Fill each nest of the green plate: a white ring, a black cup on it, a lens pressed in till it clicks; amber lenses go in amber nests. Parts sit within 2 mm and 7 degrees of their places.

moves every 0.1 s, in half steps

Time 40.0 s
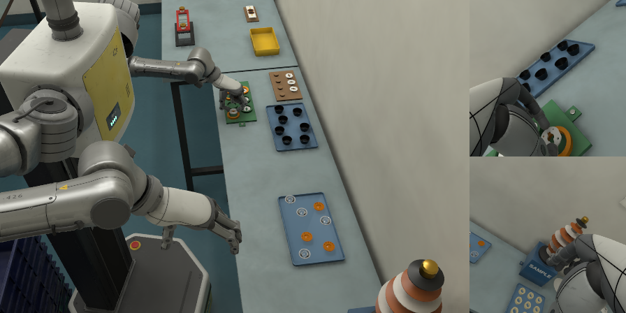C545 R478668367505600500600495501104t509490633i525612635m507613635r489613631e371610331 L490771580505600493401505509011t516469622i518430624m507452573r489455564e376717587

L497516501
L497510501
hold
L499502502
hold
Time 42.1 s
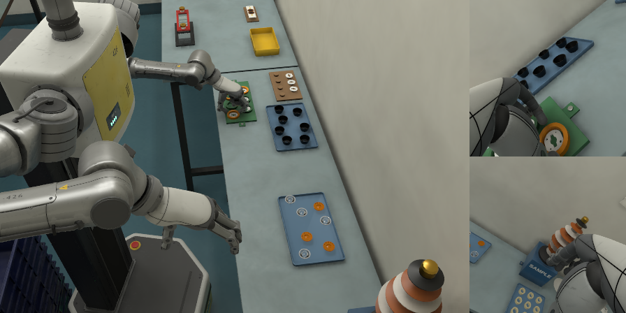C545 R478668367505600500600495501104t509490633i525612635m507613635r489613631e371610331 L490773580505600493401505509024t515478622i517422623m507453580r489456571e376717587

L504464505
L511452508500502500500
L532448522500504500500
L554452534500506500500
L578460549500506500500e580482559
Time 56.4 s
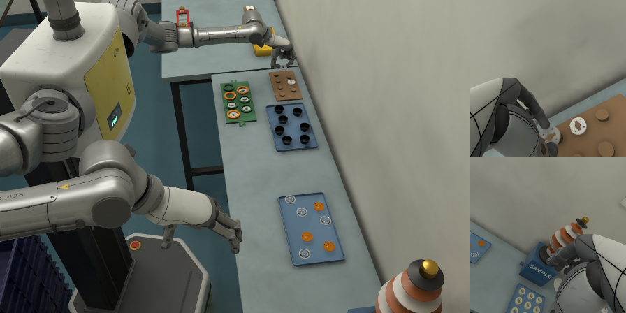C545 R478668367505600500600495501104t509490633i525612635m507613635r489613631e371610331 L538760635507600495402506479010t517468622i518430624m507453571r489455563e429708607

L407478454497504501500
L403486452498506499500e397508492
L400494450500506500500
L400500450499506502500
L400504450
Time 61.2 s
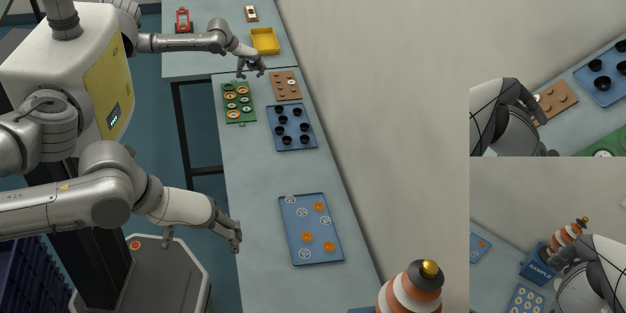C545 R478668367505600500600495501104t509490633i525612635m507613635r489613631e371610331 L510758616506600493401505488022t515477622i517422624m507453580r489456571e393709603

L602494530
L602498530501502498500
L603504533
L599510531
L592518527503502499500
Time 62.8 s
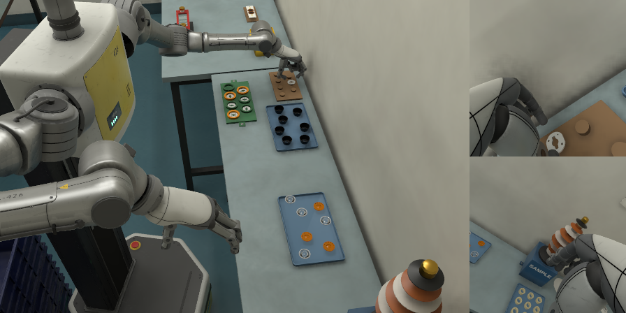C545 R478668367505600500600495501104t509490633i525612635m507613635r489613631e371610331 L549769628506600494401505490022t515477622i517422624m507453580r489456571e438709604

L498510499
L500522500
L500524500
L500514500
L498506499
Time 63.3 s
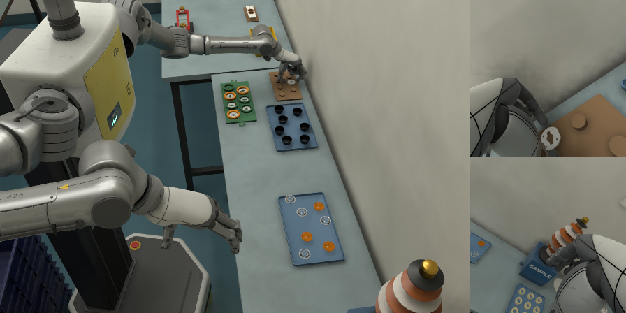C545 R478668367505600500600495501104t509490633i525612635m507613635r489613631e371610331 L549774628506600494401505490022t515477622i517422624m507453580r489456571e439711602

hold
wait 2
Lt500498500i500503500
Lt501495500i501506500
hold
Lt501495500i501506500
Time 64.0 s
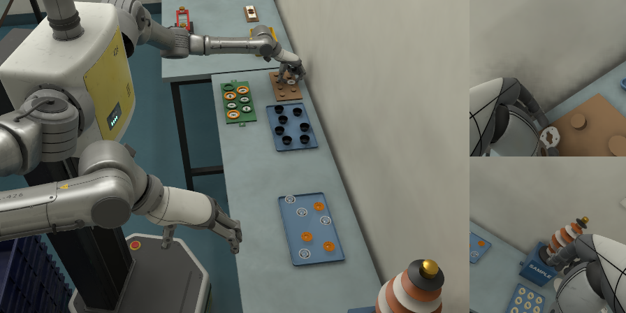C545 R478668367505600500600495501104t509490633i525612635m507613635r489613631e371610331 L549774628506600494401505490016t516473622i518427624m507453580r489456571e439711602

Lt501495500i501506500
Lt501495500i501506500
Lt500499500i500501500
Lt500497499i500504498m500500499r500500499
Lt500496498i500505497m500500497r500500497
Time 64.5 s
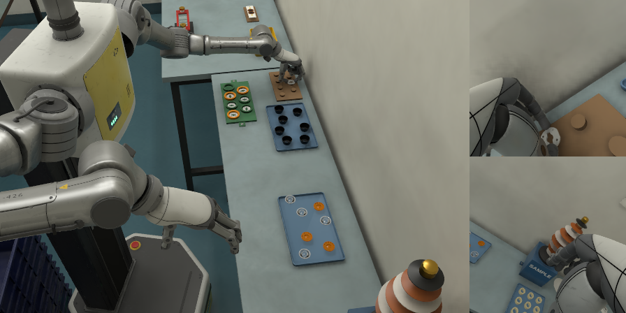C545 R478668367505600500600495501104t509490633i525612635m507613635r489613631e371610331 L549774628506600494401505490011t516470622i518431624m507453580r489456571e439711602

L498492499t500498499i500503498m500500496
L498482499t500497499r500500497
L497464501m500500497r500500497
L490452501r500499497
L470446497500498500500
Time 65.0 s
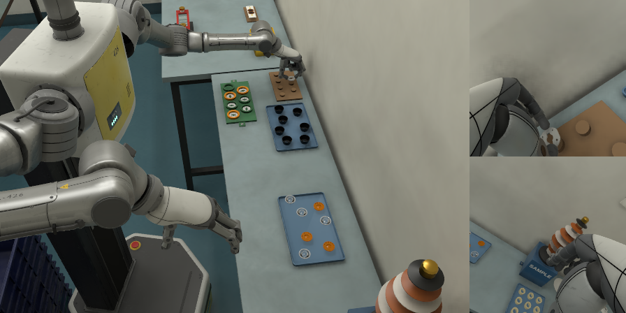C545 R478668367505600500600495501104t509490633i525612635m507613635r489613631e371610331 L548768628506600494401505490012t516470622i518431624m507453575r489456566e437709604

L446446496
L417456494498496499500
L397470492e397500510
L384484492499496502500i501504499m500499499
L382490491499496502500t500496499m500499498r500500499
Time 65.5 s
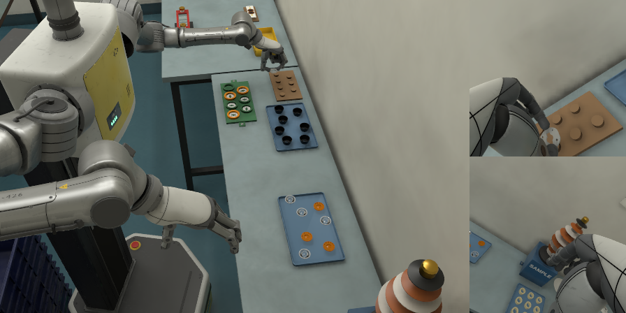C545 R478668367505600500600495501104t509490633i525612635m507613635r489613631e371610331 L527758626507600494401506487012t516470622i518431624m507453574r489455565e413708608

L382496491499494502500t500495499
L382504491t500495499i500505498m500500498r500499498
L384510492497496501500t500495499m500500498r500499498
L387516494498496499500t500495499i501506498m500500498r500499498
L399526493500496500500t500495499m500500498
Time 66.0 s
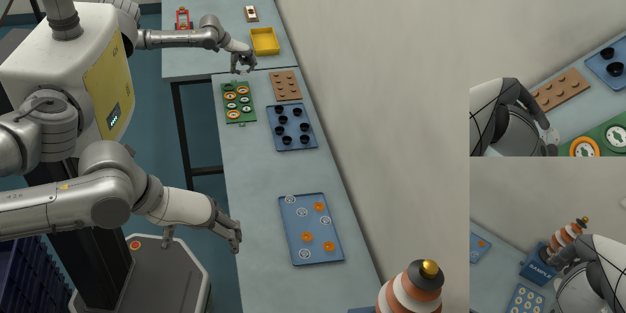C545 R478668367505600500600495501104t509490633i525612635m507613635r489613631e371610331 L498759624507600494402506483012t516470622i518431624m507452571r489454563e385706603

L417534494499496502500
L446542496
L470544497t500496499i500503499
L487536500t500496499m500500502r500501501
L495524502t500496499r500501502
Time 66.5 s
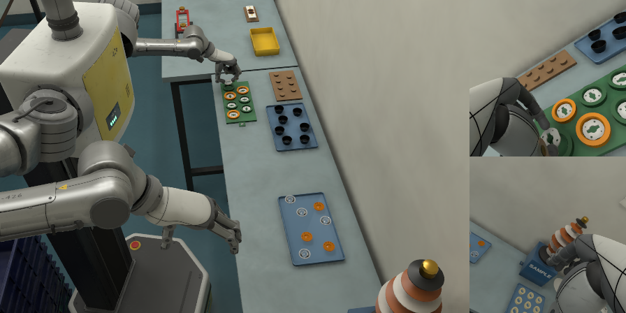C545 R478668367505600500600495501104t509490633i525612635m507613635r489613631e371610331 L485769623506600494402505481012t516470622i518431624m507452570r489454563e374707597

L498510499t500496499m500500503
Lt500496499
hold
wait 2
L499500502
L501500503
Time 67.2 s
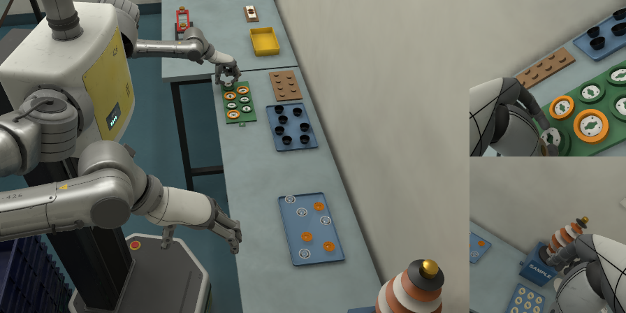C545 R478668367505600500600495501104t509490633i525612635m507613635r489613631e371610331 L485771623506600494402505481012t516470622i518431624m507452573r489455564e375707597

hold
hold
hold
L498508499
L498516499
L500516500
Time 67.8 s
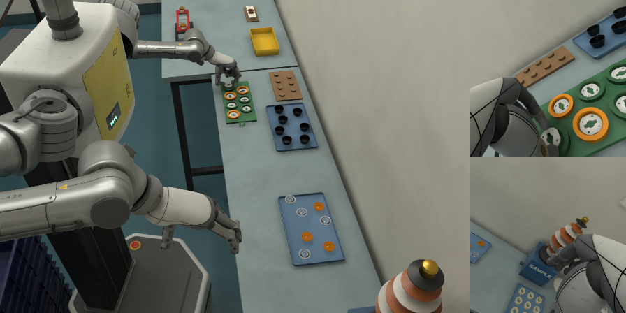C545 R478668367505600500600495501104t509490633i525612635m507613635r489613631e371610331 L485772623506600494402505481012t516470622i518431624m507452573r489455564e375708596

L500508500
hold
L497500501
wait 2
Lt500497499i501502499r500500501
Lt500499500i500501500r500500501
Lt500501500i500499500r500500499
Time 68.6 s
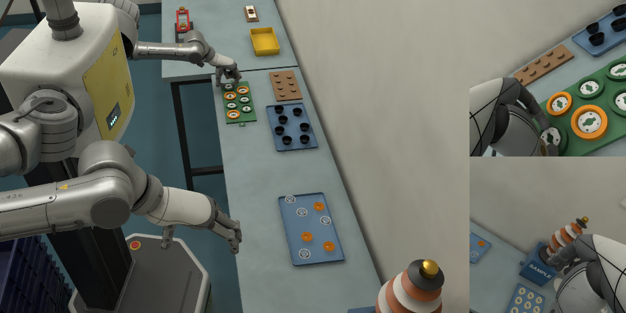C545 R478668367505600500600495501104t509490633i525612635m507613635r489613631e371610331 L485774623506600494402505481012t516470622i518431624m507452573r489455565e376708596

Lr500500499
Lt500502500i500498500
Lt499504500i499495500m500500503r500501503
Lt499507500i499492500m500501505r500501505
Lt499509500i499490499m500501505r500501506
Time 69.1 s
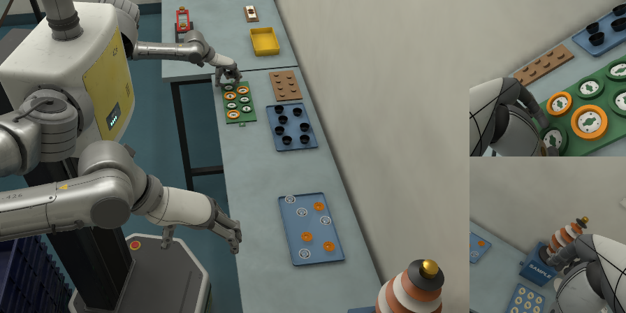C545 R478668367505600500600495501104t509490633i525612635m507613635r489613631e371610331 L485774623506600494402505481018t516474622i517426624m507453576r489456567e376708596

Lt498509501i499492499m500500504
Lt498508501
Lt500503500r500500501
Lt500499499m500500501
L500498500
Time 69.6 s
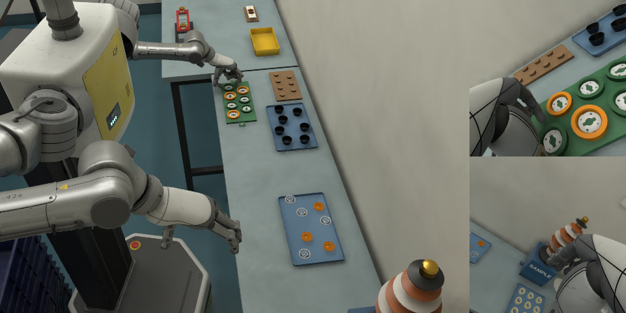C545 R478668367505600500600495501104t509490633i525612635m507613635r489613631e371610331 L485774623506600494402505481030t514482623i516418623m507453580r489457571e376708596

L500490500
L500480500
L502464496500502500500
L510450490501504498500e499488511
L530444473503508499500e516496513
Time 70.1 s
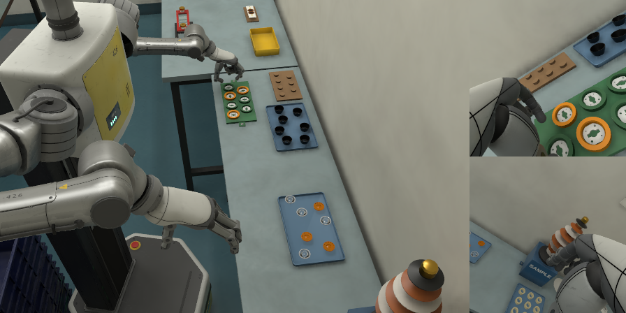C545 R478668367505600500600495501104t509490633i525612635m507613635r489613631e371610331 L487766622507600495402506483029t514481622i516418623m507453580r489457571e375706598

L553448456503512499500
L574460442502516501500
L585474435502518501500
L591486429504520500500
L592492427504522500500
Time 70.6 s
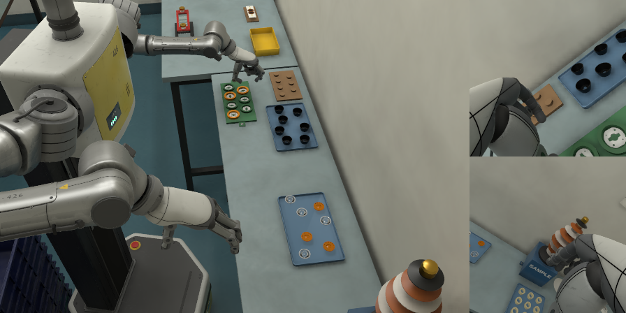C545 R478668367505600500600495501104t509490633i525612635m507613635r489613631e371610331 L507758606505600497400505498029t514481622i516418623m507453580r489457571e390709602

L590498426503522499500
L588502429503520499500
L584508434503518499500
L575512441503516499500
L558520452501512498500
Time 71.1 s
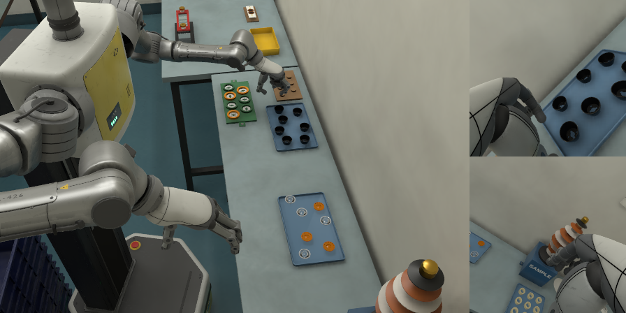C545 R478668367505600500600495501104t509490633i525612635m507613635r489613631e371610331 L529760589504600499401504515029t514481622i516418623m507453580r489457571e413714602

L541526466501508498500
L519526481
L507520492
L498512499
hold
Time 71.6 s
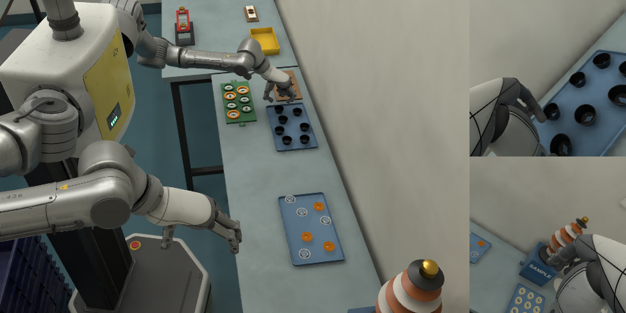C545 R478668367505600500600495501104t509490633i525612635m507613635r489613631e371610331 L533766585505600499402505517029t514481622i516418623m507453580r489457571e420718599

hold
hold
L497506501
L497514501
L499524502
L499530502
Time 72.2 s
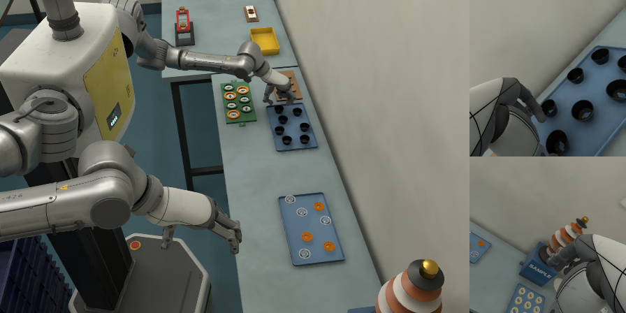C545 R478668367505600500600495501104t509490633i525612635m507613635r489613631e371610331 L534770585505600499402505517029t514481622i516418623m507453580r489457571e419719598

L498528499
L498524499
L498514499
L497508501
L499502502
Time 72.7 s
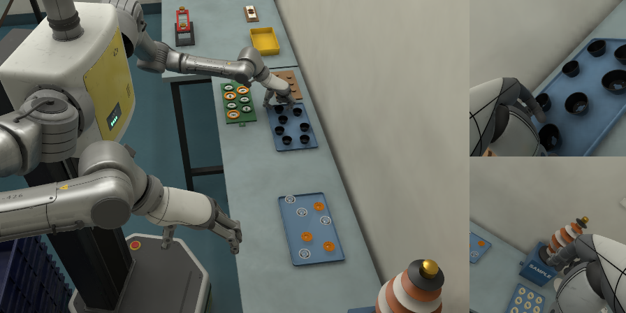C545 R478668367505600500600495501104t509490633i525612635m507613635r489613631e371610331 L533774585505600499402505517029t514481622i516418623m507453580r489457571e419720596

hold
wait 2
Lt500497500i500503500
Lt501496500i501505500
hold
Li500505500
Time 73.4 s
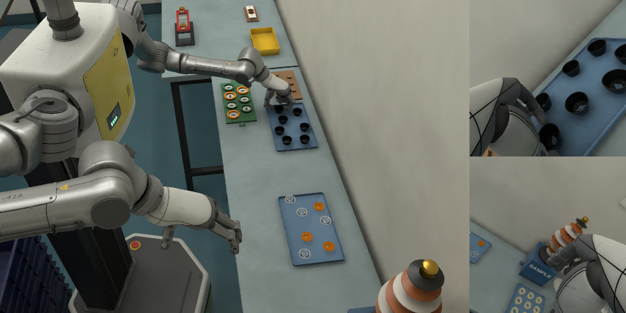C545 R478668367505600500600495501104t509490633i525612635m507613635r489613631e371610331 L534774585505600499402505517023t515478622i517422623m507453580r489457571e420720596

Lt500497500i500505500
Lt501496500
Lt500501500i500501500
Lt500498499i500503499m500500499
Lt500495499i501506498m500500496r500500497
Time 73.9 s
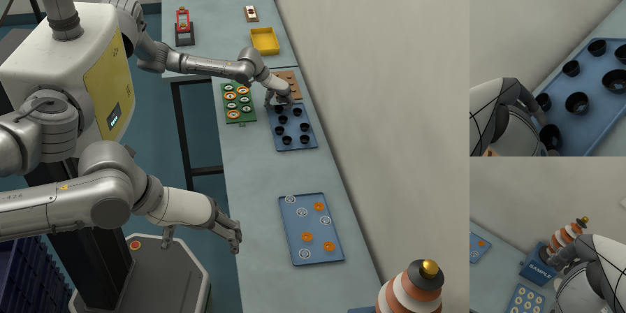C545 R478668367505600500600495501104t509490633i525612635m507613635r489613631e371610331 L534774585505600499402505517021t515477622i517426623m507453580r489457571e420720596

Lt500494499
L498496499t500493499m500500496r500500497
L498490499t500494499i501506499m500500497r500500497
L497478501t500494499m500500497r500500497e500498500
L497466501t500494499m500500497r500499497
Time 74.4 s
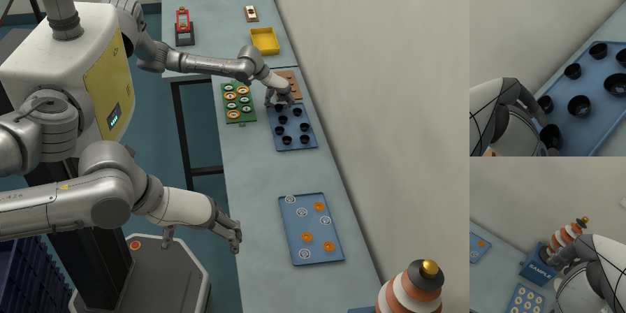C545 R478668367505600500600495501104t509490633i525612635m507613635r489613631e371610331 L533772585505600499402505517017t516474622i518428623m507453574r489456566e419720596

L490456501500498500500t500494499i501506498m500500497r500499497
L478446504500496500500t500494499i501506498m500500497r500499497
L454450505500492500500t500494499m500500497r500499497
L430460508500490500500t500495499m500500497
L410478510500488500500t500495499m500499498r500499498
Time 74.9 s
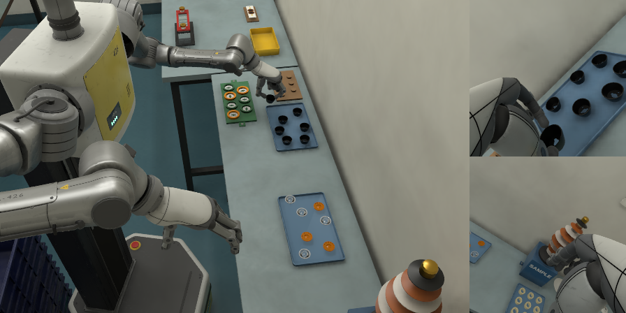C545 R478668367505600500600495501104t509490633i525612635m507613635r489613631e371610331 L523760587506600500401506511016t516473622i518428624m507453569r489455561e411717599

L403492511500488500500
L410508510499488502500
L425522509499490502500
L446532507500492500500
L467538502500494500500
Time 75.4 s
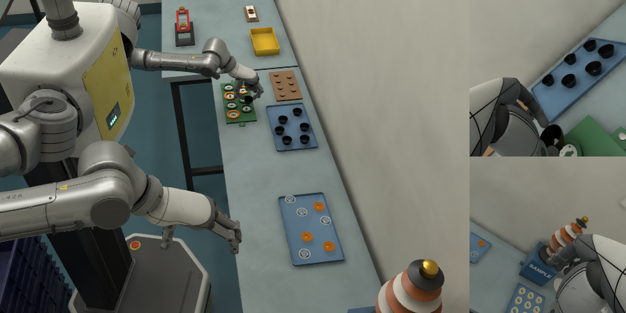C545 R478668367505600500600495501104t509490633i525612635m507613635r489613631e371610331 L504764589506600500400506502017t516473622i518428624m507452568r489454560e390717594

L484534500
L493526501
L498514504
L499506502
hold
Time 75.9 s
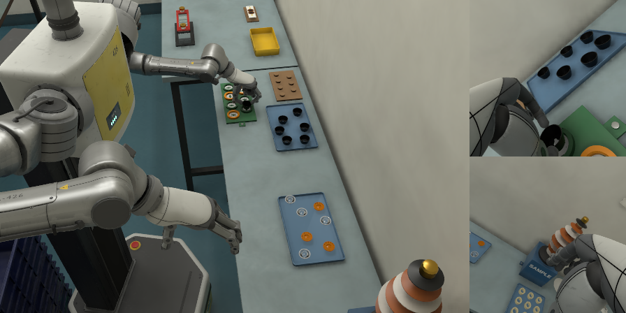C545 R478668367505600500600495501104t509490633i525612635m507613635r489613631e371610331 L503769589505600500400505501017t516473622i518428624m507452568r489454560e388719591

hold
hold
L497494501495500493500
L496492503491500484500
L494492506486500476500
L495494509485500474500
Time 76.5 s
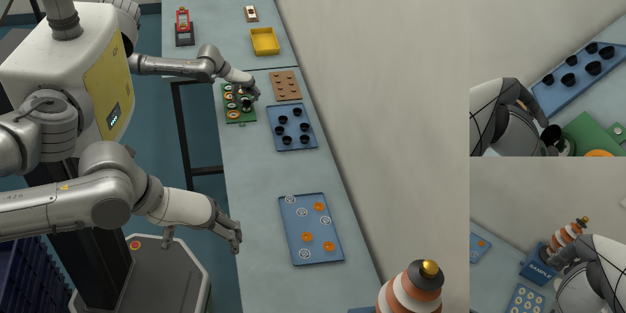C545 R478668367505600500600495501104t509490633i525612635m507613635r489613631e371610331 L503768589517598493401517501017t516473622i518428624m507452568r489454560e384718590

L496496507490500481500
hold
hold
hold
L500512500
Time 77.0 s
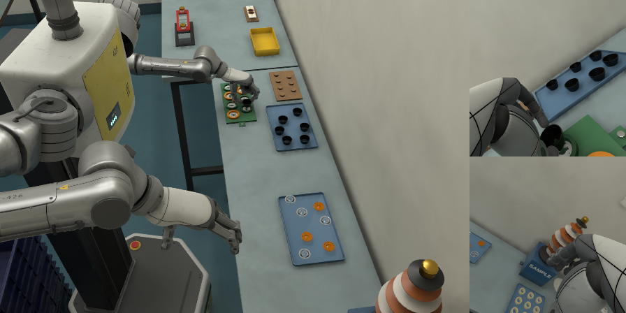C545 R478668367505600500600495501104t509490633i525612635m507613635r489613631e371610331 L503768590523597490403523500017t516473622i518428624m507452568r489454560e381717590

L502524501
L500526500
L500516500
L498508499
hold
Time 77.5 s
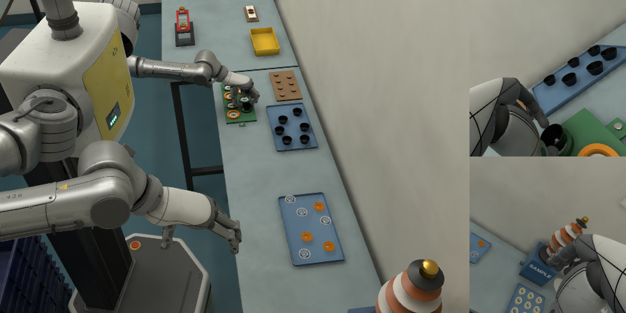C545 R478668367505600500600495501104t509490633i525612635m507613635r489613631e371610331 L503772590523597490403523500016t516473621i518429623m507452568r489454560e381718588

hold
hold
L500500500
L500498500
L502498501
hold
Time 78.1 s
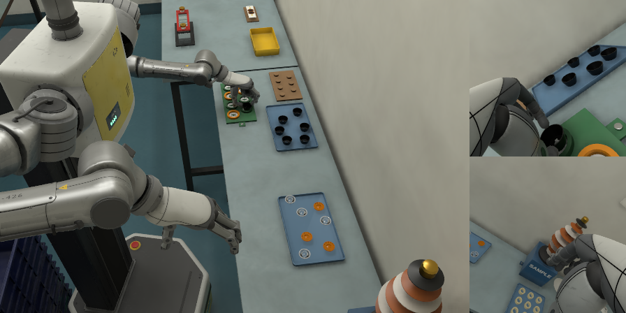C545 R478668367505600500600495501104t509490633i525612635m507613635r489613631e371610331 L503772590523597490403523500016t516473621i518429623m507452568r489454560e382718589

L502502501
L502504501
hold
hold
hold
L500500500
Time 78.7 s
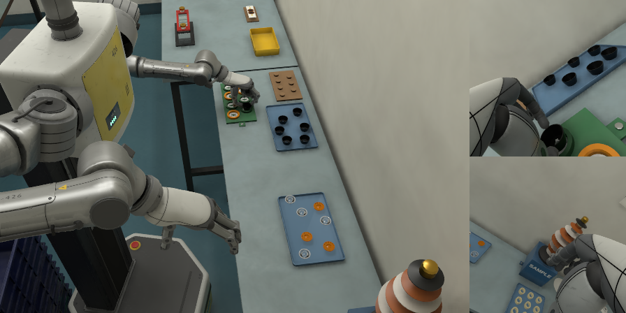C545 R478668367505600500600495501104t509490633i525612635m507613635r489613631e371610331 L504772590523597490403523500016t516473621i518430623m507452568r489454560e382718589

L502498501
hold
L504500502
L504502502
L504504502
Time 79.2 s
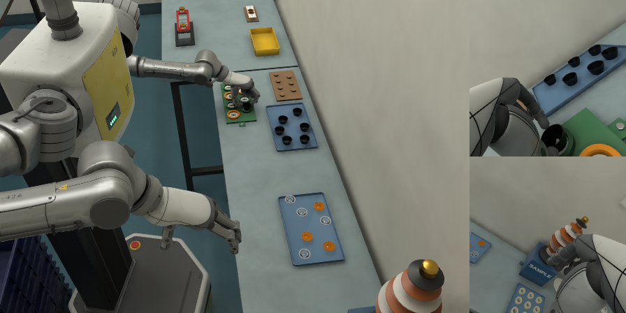C545 R478668367505600500600495501104t509490633i525612635m507613635r489613631e371610331 L504772590523597490403523500016t516474621i518430623m507452568r489454560e382718589

hold
L503504499t500494500m500499499r500499500
hold
hold
Lt500497500i500502500
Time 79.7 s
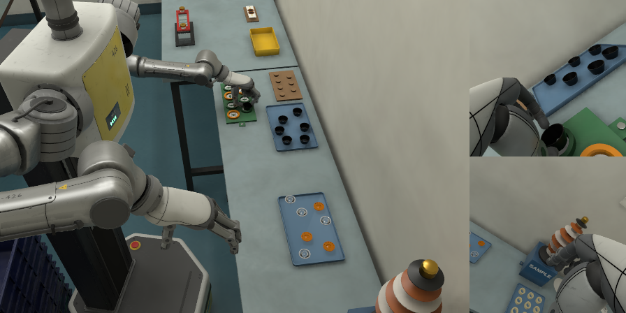C545 R478668367505600500600495501104t509490633i525612635m507613635r489613631e371610331 L504773590523597490403523500016t516473622i518431622m507451567r489453560e382718589

Lt500500499i500501500m500501501r500501500
Lt500501500i500499500
hold
Lt500501500i500498500
Lt500502500i500498500
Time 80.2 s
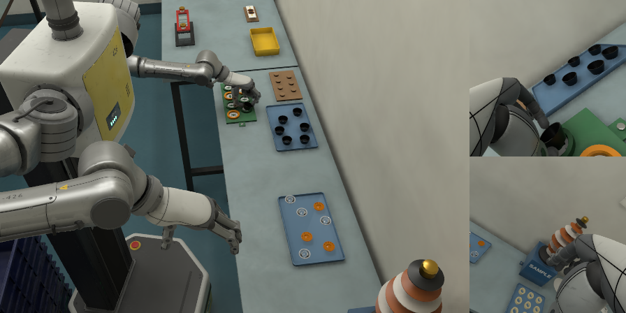C545 R478668367505600500600495501104t509490633i525612635m507613635r489613631e371610331 L504773590523597490403523500017t516474621i518430623m507452568r489454560e383718589

Lt499506500i499495500
Lt498511503i499490501m500501505r500501505
Lt498512503m500500506r500501506
Lt498512503i499493500m500500506r500500507
Lt498512503i499497500m500500506r500501506
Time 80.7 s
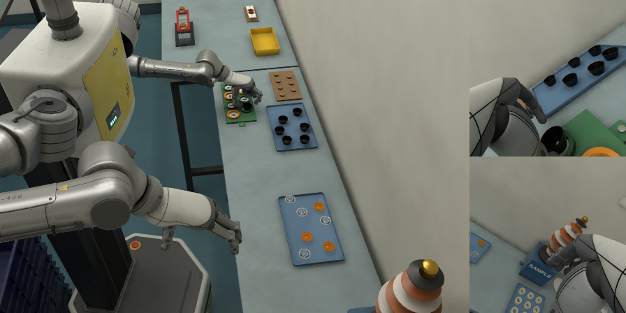C545 R478668366505600500600495501104t509490633i525612635m507613635r489613631e371610331 L505772590523597490403523500027t515480622i517419624m507452574r489455566e383718589

Lt498511503m500501506
L496506503t498511503r500501503
L496506503t498511502
L496506503t498512502
L495506502
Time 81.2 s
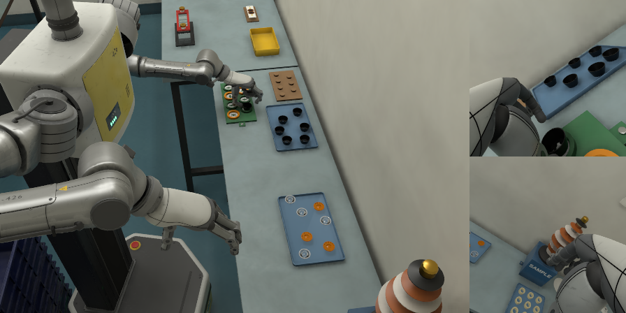C545 R478668366505600500600495501104t509490633i525612635m507613635r489613631e371610331 L505772590523597490403523500029t514482624i516418623m507453580r489456571e383718589

L495504502t498512502
L495502502
L496498503t498510501
L496492503
L499486502t500498499
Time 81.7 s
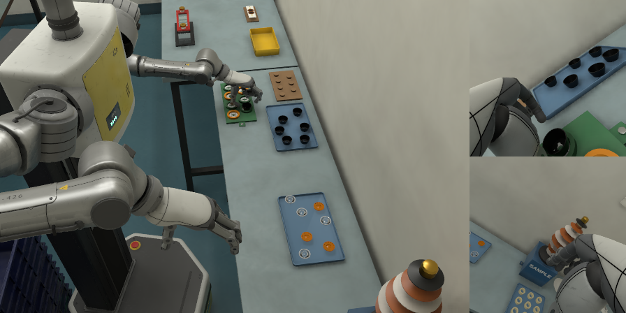C545 R478668367505600500600495501104t509490633i525612635m507613635r489613631e371610331 L504771590522597490403523500040t512492626i516418623m507453580r489456571e382718590

Lt501493498
Lt502491497
L497498501t501493497
hold
hold
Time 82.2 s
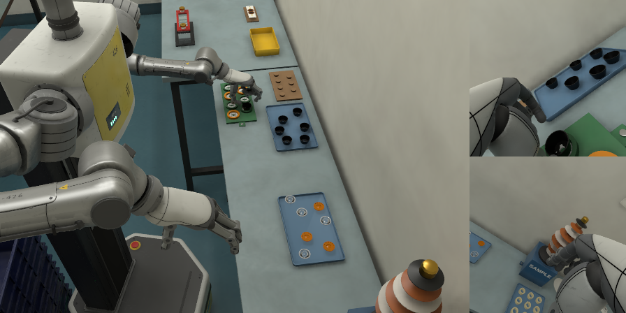C545 R478668367505600500600495501104t509490633i525612635m507613635r489613631e371610331 L504770590523597490403523500030t514482622i516418623m507453580r489456571e382717590

L499492502t500500501i500502500e499504497
L498486499t500497500
L496480495503500506500t500497500i500503499
L495480493508500515500t500499500i500501500
L496494491513500523500i500501500
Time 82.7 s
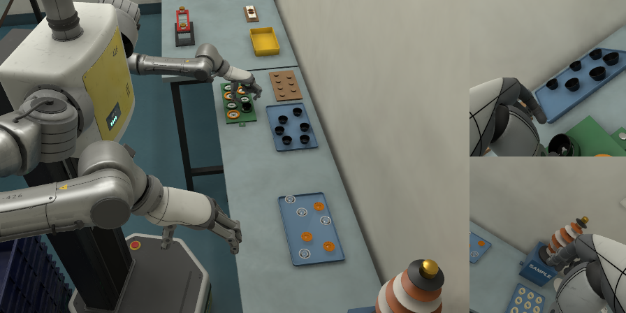C545 R478668367505600500600495501104t509490633i525612635m507613635r489613631e371610331 L504766589518598492402518501026t515480622i517420623m507453580r489456571e383718590

L498510492515500526500t500498500i501504500m500500499r500500499
L500516496511500522500t500499500i500499500m500500501r500501500
L501514498505502512500t500498499i500502499m499500500
Lt500500499i499497500m500500501r500500501
L497502501500500500500t500501500
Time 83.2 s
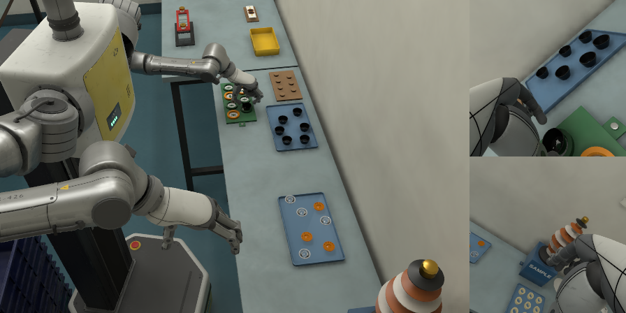C545 R478668367505600500600495501104t509490633i525612635m507613635r489613631e371610331 L503769588503600500400503502024t515478622i517422623m506453580r489457571e389719592

Lt500500501
hold
L500500500
L499510502
L499518502
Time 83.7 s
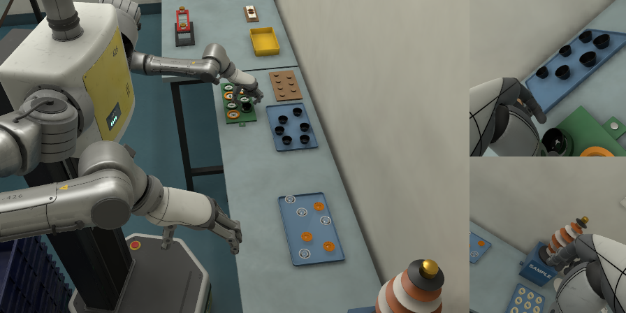C545 R478668367505600500600495501104t509490633i525612635m507613635r489613631e371610331 L503770589504600500400504502025t515478623i517419623m507453580r489456572e389719592

L499518502
L500512500
hold
L497500501
hold
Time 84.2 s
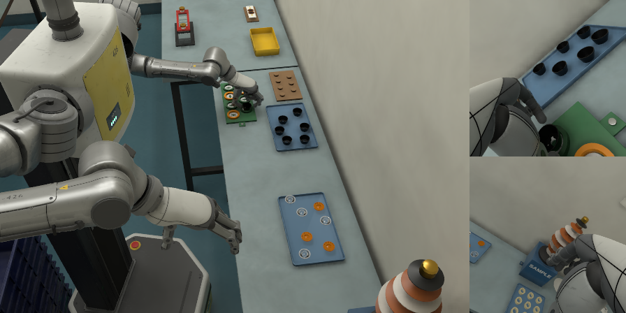C545 R478668367505600500600495501104t509490633i525612635m507613635r489613631e371610331 L503773589504600500400504502025t515478623i517419623m507453580r489456572e389720591

hold
Lt500498499i500501500
Lt501495499i501505500
hold
Lt501496500i501505500
